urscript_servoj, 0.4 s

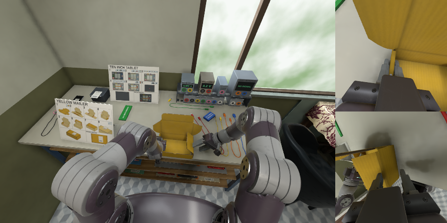R joints 13 38 38 82 58 50 -61, 447 -132 64, 1 67 -75, -2 -75 -67, 49. L joints -18 13 85 69 -153 35 167, 492 107 31, 73 4 -68, -2 -100 -7, 15. Torso joints 678. Base. Camera 21 7 795, 69 7 -72, 10 -100 0
servoj([0.2319, 0.6697, 0.6614, 1.4260, 1.0055, 0.8774, -1.0642]) # right
rq_move(121) # right
servoj([-0.3201, 0.2315, 1.4794, 1.2071, -2.6685, 0.6187, 2.9094]) # left
rq_move(215) # left
set_torso([0.678])
set_base([0.000, 0.000, 0.0000])

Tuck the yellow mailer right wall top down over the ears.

servoj([0.2100, 0.6596, 0.6633, 1.4329, 1.0210, 0.8722, -1.0569]) # right
rq_move(120) # right
servoj([-0.3283, 0.2607, 1.4957, 1.1806, -2.6650, 0.6745, 2.9100]) # left
rq_move(228) # left
set_base([0.000, 0.000, 0.0002])
